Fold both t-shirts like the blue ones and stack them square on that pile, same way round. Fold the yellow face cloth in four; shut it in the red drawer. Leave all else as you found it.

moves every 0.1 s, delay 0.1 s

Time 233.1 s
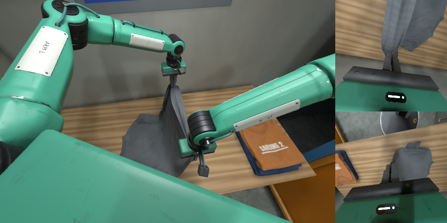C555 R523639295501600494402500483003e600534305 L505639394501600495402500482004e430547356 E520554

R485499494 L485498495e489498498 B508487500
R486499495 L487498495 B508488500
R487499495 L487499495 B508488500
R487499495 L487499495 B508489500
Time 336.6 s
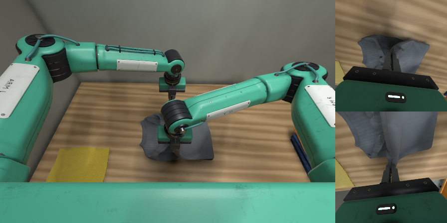C555 R507639307500600500600500500004e596575330 L505638367500600500600500500004e421559335 E500554

hold
hold
R498501499500500499500 L498501499500500499500
R495503499500500497500 L496503499500500497500
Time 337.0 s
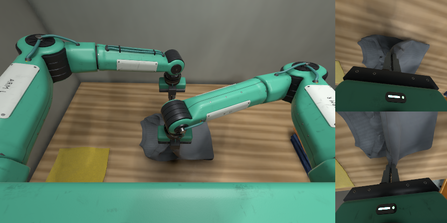C555 R507639307500600500600500500004e595575330 L505638367500600500600500500004e421559335 E500554

R491506499500500495500 L493506499500500495500
R488510500500500493500 L490510499500500493500
R485514499500500491500 L488514499500500491500
R484516499500500490500 L487516499500500489500
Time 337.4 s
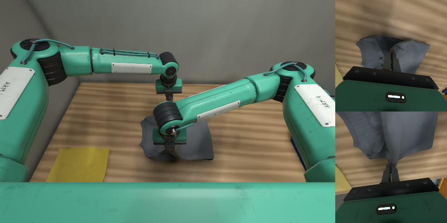C555 R503643307509600500600491500004e583577333 L501643367508600500600492500004e412564333 E500554

R484518499500500490500 L488518499500500488500
R486519499501500489500 L489519500500500489500
R487519499501500489500 L490519499500500489500
R488520499500500489500 L491519499500500489500e480520488
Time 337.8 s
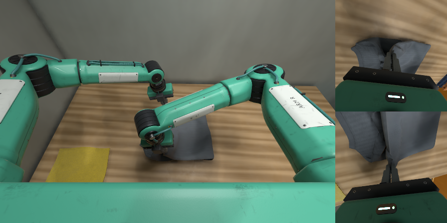C555 R497651307526597500597474500004e567581333 L496651367525597500597475500004e401573328 E500554

R489521499500500490500 L492520499500500489500e482519488
R490521499500500490500 L492521499500500488500
R491521500501500489500 L492522499500500488500
R491522499501500489500 L493521499501500489500
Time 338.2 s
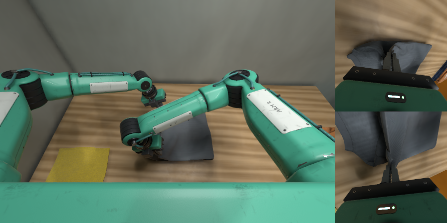C555 R492661307541591500591459500004e553586331 L492660367541591499591459500004e393582322 E500554

R493520499500500491500 L495519499500500491500
R496516499500500493500 L497515499500500493500
R498511499500500495500 L499510499500500495500
R499506499 L500506498500500497500
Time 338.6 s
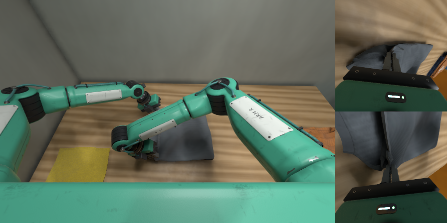C555 R489669307553585500585447500004e543591328 L490669367553585499585447500004e390590317 E500554

L500502499
R501500499501500500500
hold
L501499499
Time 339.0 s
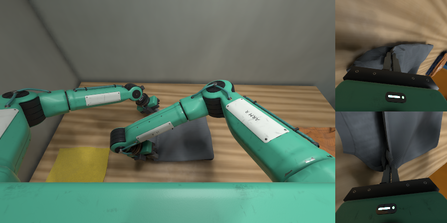C555 R489670307554584500584446500004e543591328 L490670367554584500584446500004e390591316 E500554

hold
hold
L502499499
R502499500 L503499499
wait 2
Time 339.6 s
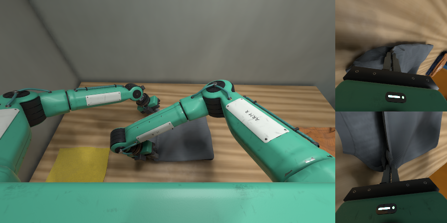C555 R489670307554584500584446499004e543591328 L490670367554584500584446500004e390591317 E500554

hold
R499500498 L499500499
R497500499 L496500499
R495501499500500501500 L493500499
R492501499 L491501499500500501500
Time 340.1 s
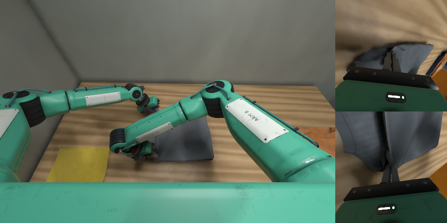C555 R488671307554584500584446499004e542591328 L489670367554584500584446500004e390591316 E500554

R491501499500500502500 L491502499500500502500e498495501
R492502499500500503500 L492501499501500503500e498494501
R494502499500500503500 L494501499501500503500
R495502499500500503510 L495502499500500504510
